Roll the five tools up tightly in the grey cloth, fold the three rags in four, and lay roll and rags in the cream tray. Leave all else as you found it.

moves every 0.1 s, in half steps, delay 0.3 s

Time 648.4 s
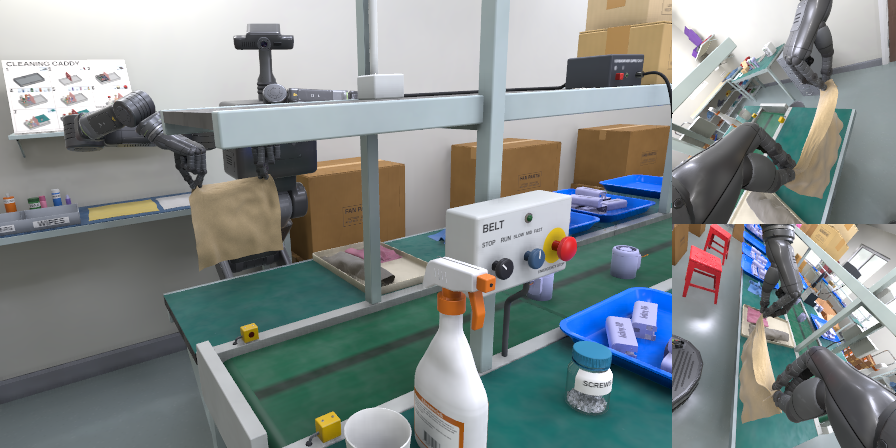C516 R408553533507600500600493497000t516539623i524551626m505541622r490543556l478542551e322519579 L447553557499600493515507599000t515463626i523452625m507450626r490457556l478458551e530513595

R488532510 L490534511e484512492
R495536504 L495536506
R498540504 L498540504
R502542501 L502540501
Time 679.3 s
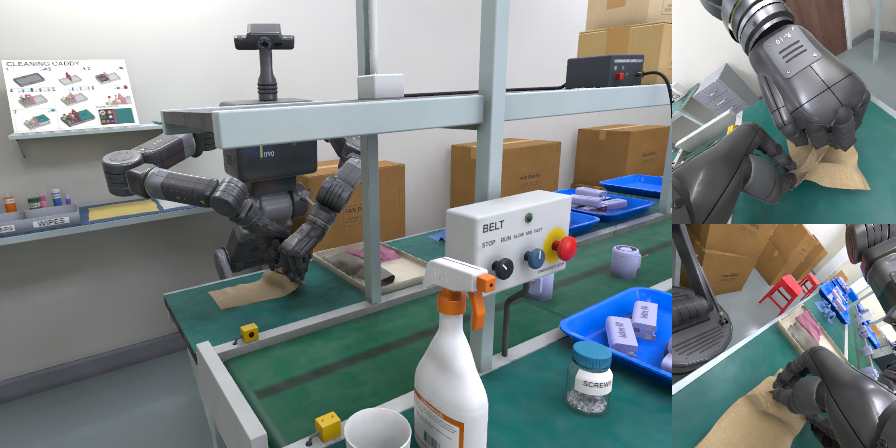C516 R456606525507599492574500567000t518542625i524553626m507551627r490543557l478542552e366544536 L470609508494599508581500559000t516469624i523455624m507455624r490457556l478458551e511549591

R505504496 L505510498
L504504500
R502500501
R501498503
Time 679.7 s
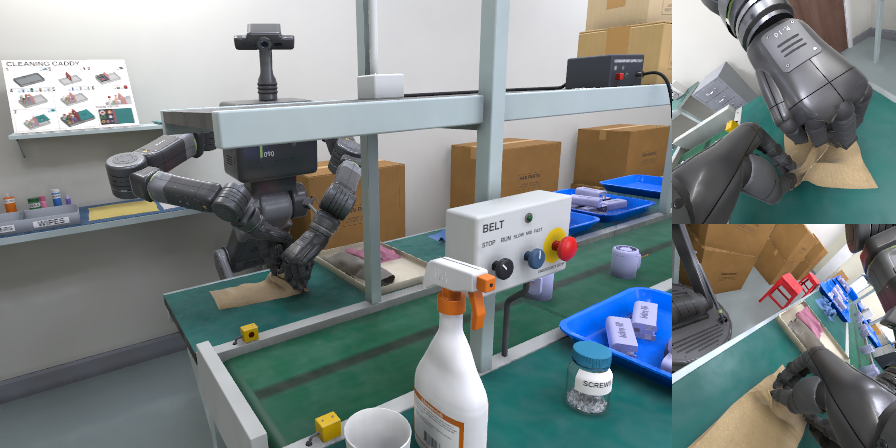C516 R457608523507599492574500567000t518542625i524553626m507551627r490543557l478542552e368545536 L471612506494599508581500559000t516469624i523455624m507455624r490457556l478458551e504548589

hold
hold
hold
hold
L499496506
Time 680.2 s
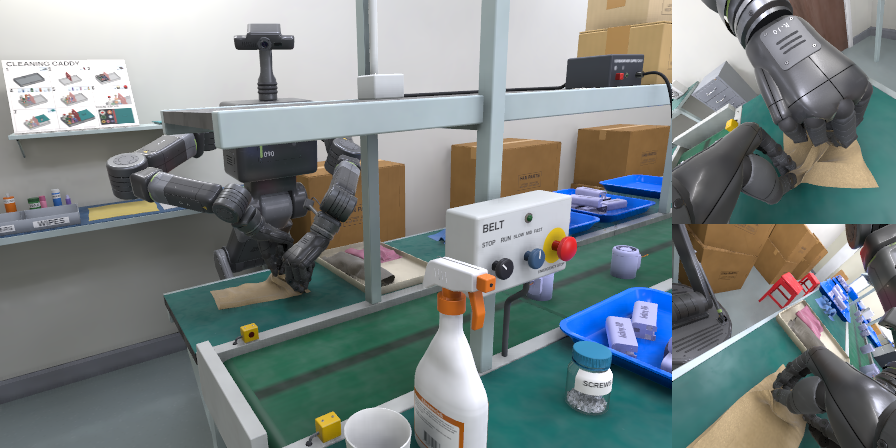C516 R457608523507599492574500567000t518542625i524553626m507551627r490543557l478542552e368545536 L471613506494599508581500559000t516469624i523455624m507455624r490457556l478458551e503548589

hold
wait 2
R501500503502504496500
R503504504504508493500
R504508506504514488500
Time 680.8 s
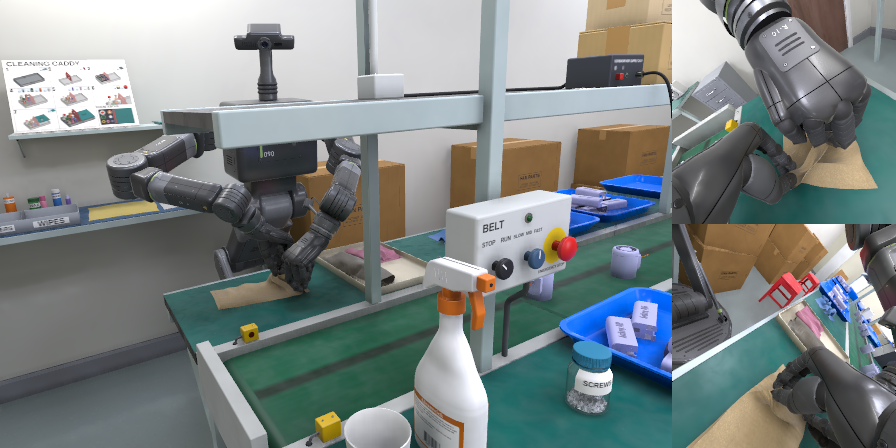C516 R457608523507599492574500567000t518542625i524553626m507551627r490543557l478542552e368545536 L471612506494599508581500559000t516469624i523455624m507455624r490457556l478458551e504548589

R504512509505518487500
R504512509505522485500
R507512508505520485500
R505510507506516488500
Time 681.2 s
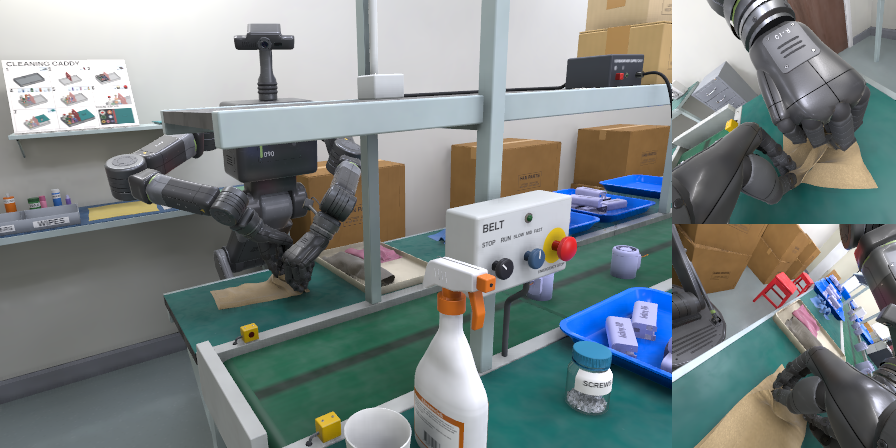C516 R458610524512599494579494562000t518542625i524553626m507551627r490543557l478542552e365547538 L471612506494599508581500559000t516469624i523455624m507455624r490457556l478458551e504548589

R504508506505512491500
hold
R501500503499504497500
R501498503t498511496
